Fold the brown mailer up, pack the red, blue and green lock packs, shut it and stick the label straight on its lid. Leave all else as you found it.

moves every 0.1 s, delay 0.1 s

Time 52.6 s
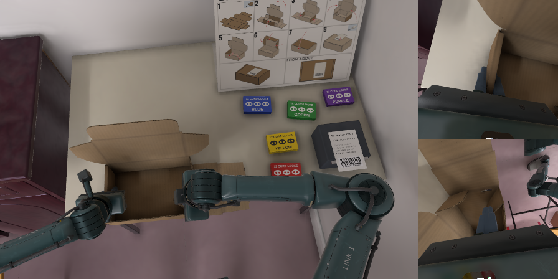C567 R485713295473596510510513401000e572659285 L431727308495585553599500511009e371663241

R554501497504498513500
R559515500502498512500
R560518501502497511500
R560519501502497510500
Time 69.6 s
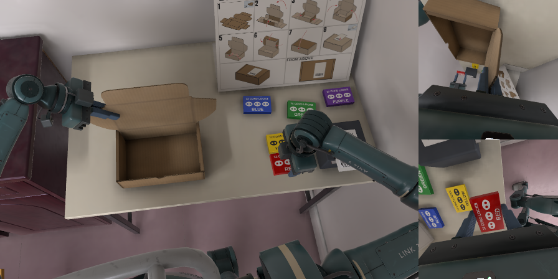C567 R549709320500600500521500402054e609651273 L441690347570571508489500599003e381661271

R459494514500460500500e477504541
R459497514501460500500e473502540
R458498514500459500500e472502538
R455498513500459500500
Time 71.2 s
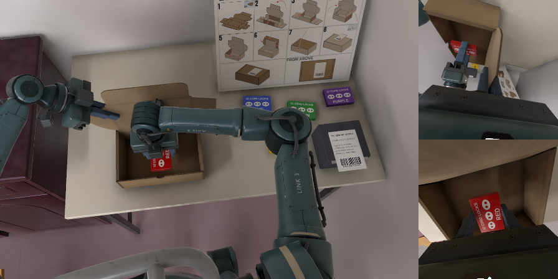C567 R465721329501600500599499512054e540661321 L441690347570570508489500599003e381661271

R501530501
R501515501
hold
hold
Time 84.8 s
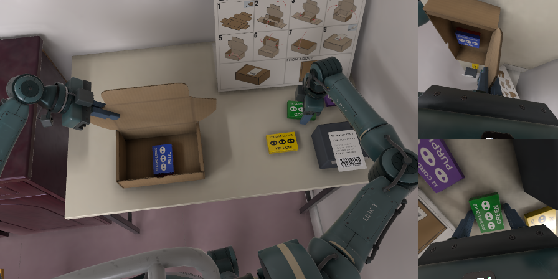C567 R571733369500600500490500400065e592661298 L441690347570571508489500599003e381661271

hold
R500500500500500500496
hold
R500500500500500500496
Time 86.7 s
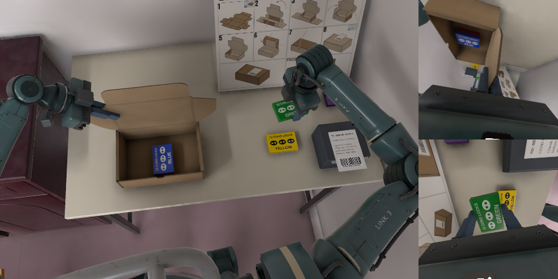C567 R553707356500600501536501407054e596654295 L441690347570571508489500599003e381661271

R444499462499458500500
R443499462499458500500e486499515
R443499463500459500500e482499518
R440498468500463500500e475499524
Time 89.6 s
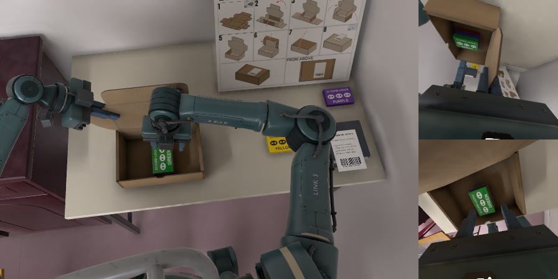C567 R475704330488599497599511493051e551658320 L441690347570570508489500599003e381661271

R554490509493531519482e580502463
R553491509492531519500
R552490510492531519484
R547491514489530518500
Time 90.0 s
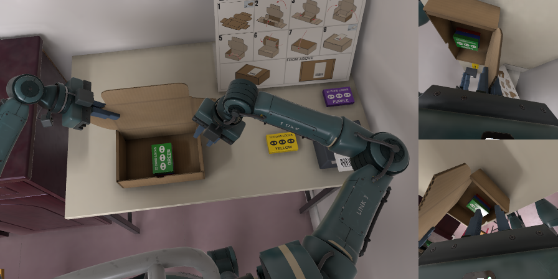C567 R497700333460592499579534449025e583659306 L441690347570571508489500599003e381661271

R539490520486528517490
R524490531480525516500
R512490539475522515497
R504491542473520515500
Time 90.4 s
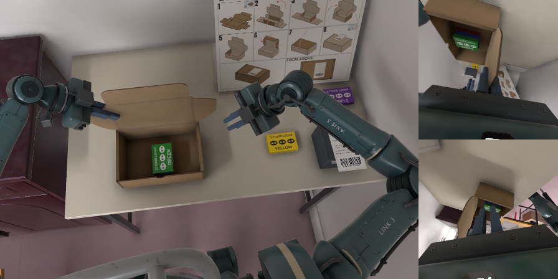C567 R511695343439579499543533416006e599658291 L441690347570571508489499599003e381661271

R501492541473519515495
R489498533477516515500
R477504524482512514500
R473508511490507510500
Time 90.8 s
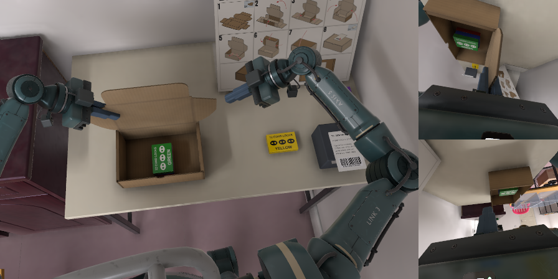C567 R509693358422562491516505401000e591662298 L441690347570571508489500599003e381661271

R476508502496503507500
R486506499
R495503500
hold
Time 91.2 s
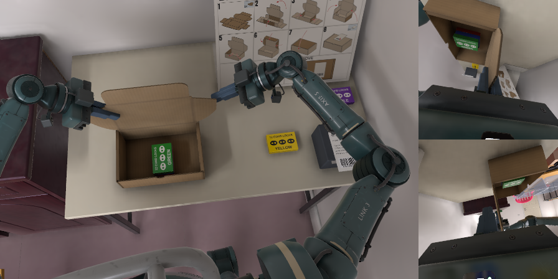C567 R501696360417554491511500401000e587667302 L441690347570571508489500599003e381661271

hold
R501500492
R502500484500499500522
R501501483
R497501486500500500539
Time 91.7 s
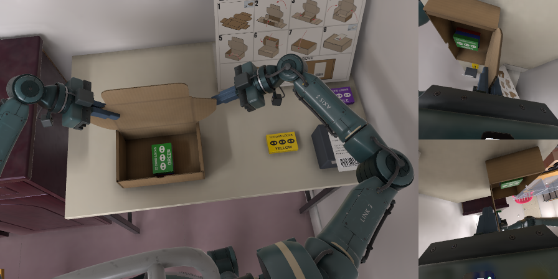C567 R501696356417554491512500401000e589666300 L441690347570571508489500599003e381661271

R492501487
R487501488500500500533e502496499 L500506501
R482501489
R479501491500500500517
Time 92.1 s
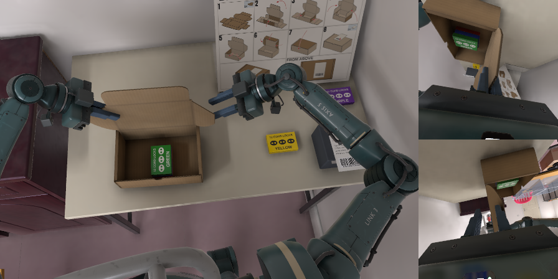C567 R499696351417554491511501401035e592665297 L441690347570571507490500600003e381661271

R477501493
R476501495499499500494
R475500498
R476500501500500500484
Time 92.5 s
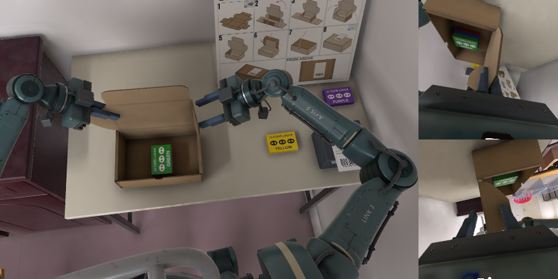C567 R490696348417554490512500401049e589666300 L441690347570571508489500599003e381661271

R479500503
R481501505500501500479
R485501506
R488501506500500500483
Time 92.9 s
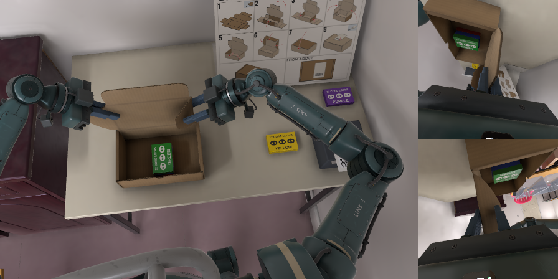C567 R482696348417554490512500401025e584667304 L441690347570571508489500599003e381661271

R493500504500497500500
R496500501500495500500
hold
hold
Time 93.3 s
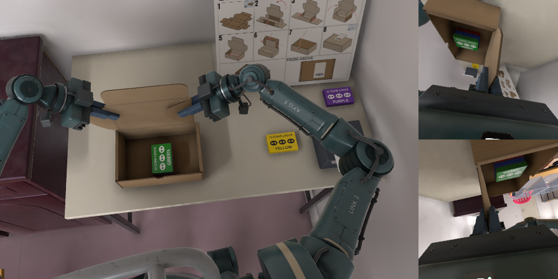C567 R479696350417555488515500401008e580668307 L440690347571570508489500599003e381661271

R498501499
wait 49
L501503500
R498502499 L501501500500500501517
R498503499 L500500500
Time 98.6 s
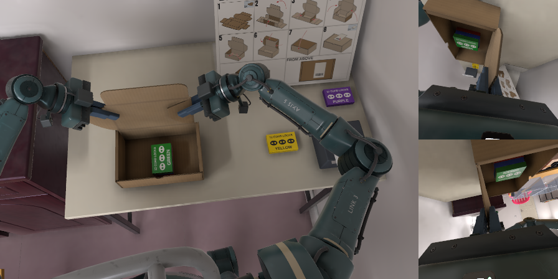C567 R479696350417555487516500401007e580668307 L440690347570570508489500599003e381661271

L499499500500500500520
R500503500 L492492500
L484484499500499500505
L476476498
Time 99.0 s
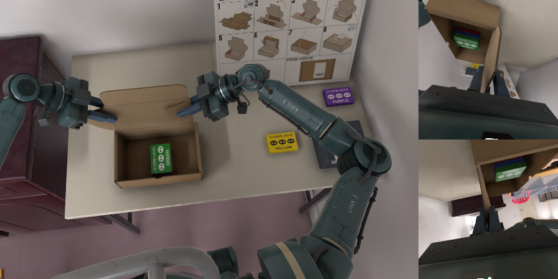C567 R479696350417554487516500401007e580668307 L438687347570571508489500599026e380661271

L472474498500500499492
L472480503500500497500
L473491508500500496485
L477504514500500494500
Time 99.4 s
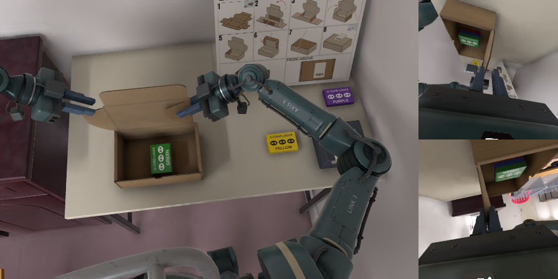C567 R478696350417554487516500401007e580668307 L427679347572569509488500599014e378657269

L482514516501500493491
L493525511501500494500
L503530504501500496500
L508528499
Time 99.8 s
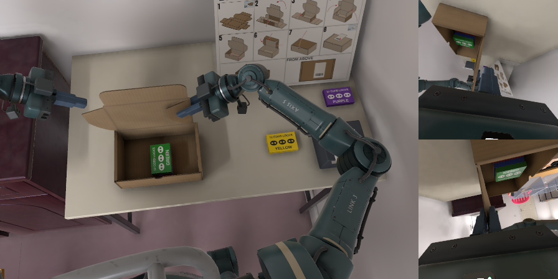C567 R478696350417554487516500401007e580668307 L422685352578562509489500599000e382659273

L508521497
L505512497
hold
hold
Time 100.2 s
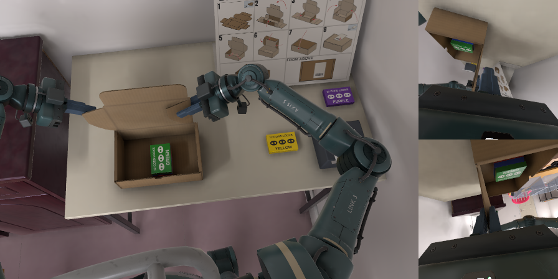C567 R478696350417554487516500401007e580668307 L424693351578562510488499599000e382665271

hold
L496500490499499500500e486500487
L494500479499497500500e472502474
R501503499502500499500 L498500473500493500500
R501503497504500500500 L506501472500491500500
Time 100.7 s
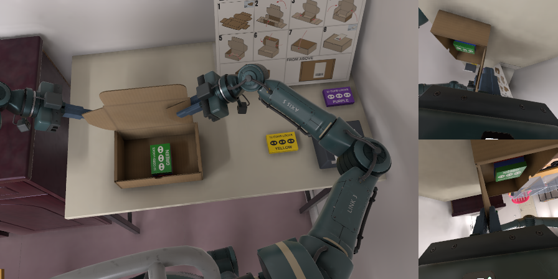C567 R478696350417554487516500401008e580668307 L423693347578562511486500599000e376665266

R502503496507500500500 L514501471500491499500
R502503496509501500500 L521502472500492499500
R502503494511501501500 L527504475
R501504493513501501495 L530506479
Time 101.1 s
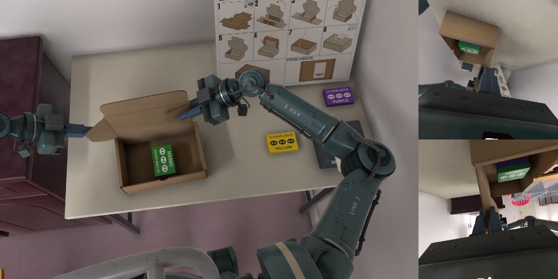C567 R479696348417555491517509402009e582668305 L427693336576562522473500596000e364668252

R501505491516501501495 L527507485
R501506490517501501495 L523507489
R501507491518502502500 L515508491
R501509490519502502500 L509509491
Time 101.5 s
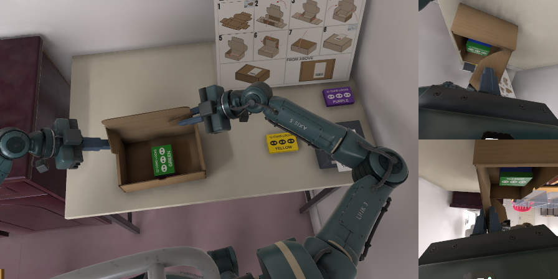C567 R479697344415553502517530406007e588668301 L437696329576562522472500596000e363670249

R501510490519502502500 L504509492500500500500
R502511490519501501500 L501510492
R502512491518501501500 L500511493
R502513492518500501500e509498491 L500511493
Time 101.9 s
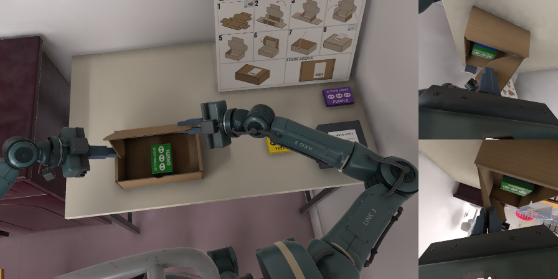C567 R480699340413547517514555418007e593668295 L439700325575562522472500596000e362671247

R502513493517500500500 L500511493
R502513493517500500500 L499512494
R502513494515501500500 L500513495
R502512495513500500500 L500512496
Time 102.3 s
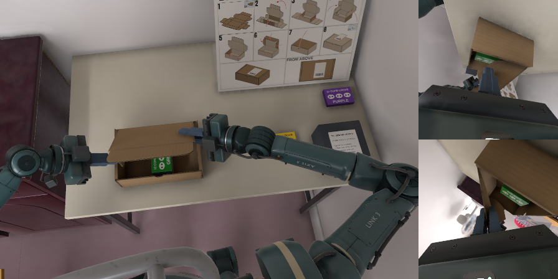C567 R480702337412539528512575435007e596668292 L439704322576562522472500596000e361673244

R502509497507500500500 L500508498
hold
hold
hold
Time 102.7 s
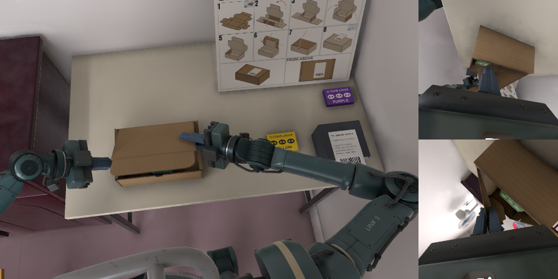C567 R480705335412533533511583445007e597672289 L439708321576562522472500596000e361675243

L490490500499500502500
L480479499500501504500e493483496
L476468498504506509500
L481464497508513513500
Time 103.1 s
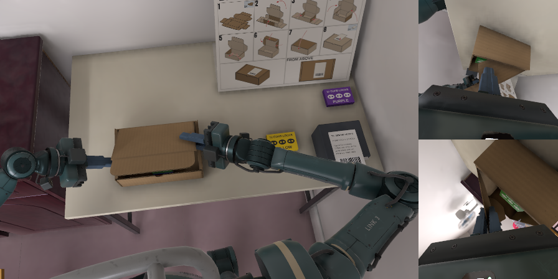C567 R480705335412533533511583445007e597672289 L435704321574564522472499596000e360671242

L493464499514520516500
L505469500518524518500
L511472500519526519500
L512472500519527518500
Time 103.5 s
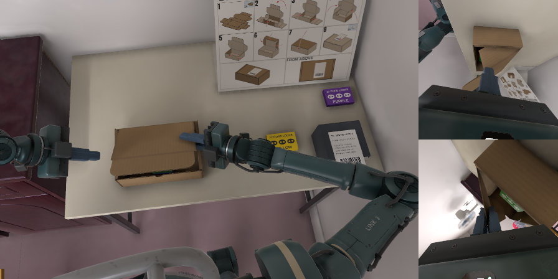C567 R480705335412533533511583445007e597672289 L431689319563575517500478597000e360662246

L512472500519527518500
L512473500519527518500e510477518
L514474500519527517500e511477517
L520478500519527516500e513481518
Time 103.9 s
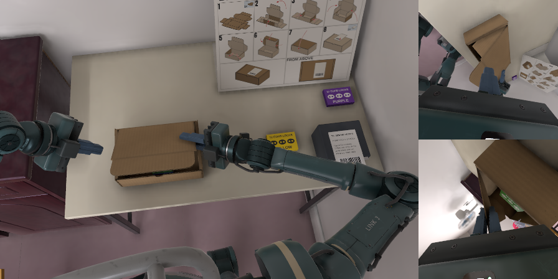C567 R480705335412533533511583445007e597672289 L436678319548586518544458579000e364654254

L535488499518527513500e517488521
L550499498517527509500e521494524
L558507497515526506500
L559508497514525504500
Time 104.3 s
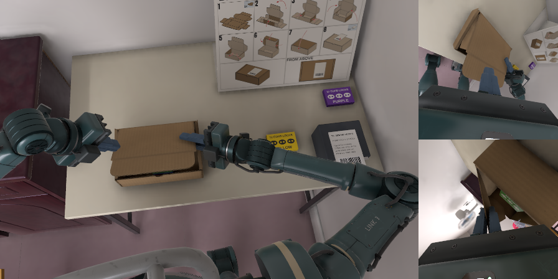C567 R480705335412533533511583445007e597672289 L450673318539589525578454543000e371648263

L558510497513523503500
L553511497512521503500
L539514496508514502500
L524515497504507501500
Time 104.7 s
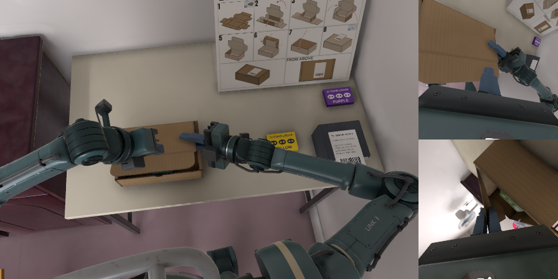C567 R480705335412533533511583445007e597672289 L474676317543586528589454505000e383650274

L511510498
hold
hold
hold
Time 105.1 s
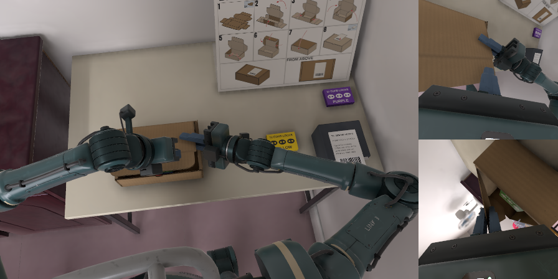C567 R480705335412533533511583445007e597672289 L481680316544585528589455498000e387651276

hold
L501507493501500500500
L501514486504500500500
L501520485507500501500
L501523489510500501500
